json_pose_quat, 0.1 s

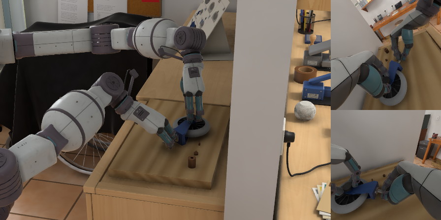R 843 -123 60, 40 41 -82, 71 -71 0, 4, tips 22 45 153, 30 67 154, 6 71 154. L 909 -15 92, 1 0 -100, -28 96 -1, 20, tips 21 -38 153, 30 -80 155, 5 -77 154. Camera 984 -1633 916, -9 89 -45, 100 10 0
{"right": {"position": [0.843, -0.123, 0.060], "rotation": [0.115, -0.881, -0.365, -0.277], "gripper": 0.004, "thumb": [0.022, 0.045, 0.153], "index": [0.030, 0.067, 0.154], "middle": [0.006, 0.071, 0.154]}, "left": {"position": [0.909, -0.015, 0.092], "rotation": [0.006, -0.144, 0.990, -0.002], "gripper": 0.020, "thumb": [0.021, -0.038, 0.153], "index": [0.030, -0.080, 0.155], "middle": [0.005, -0.077, 0.154]}}

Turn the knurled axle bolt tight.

{"right": {"rotation": [0.115, -0.882, -0.365, -0.276], "gripper": 0.000, "thumb": [0.022, 0.056, 0.150], "index": [0.030, 0.063, 0.153], "middle": [0.006, 0.065, 0.151]}, "left": {"position": [0.909, -0.014, 0.092], "rotation": [0.000, -0.057, 0.998, -0.002], "thumb": [0.021, -0.038, 0.152], "index": [0.030, -0.080, 0.153], "middle": [0.007, -0.076, 0.154]}}
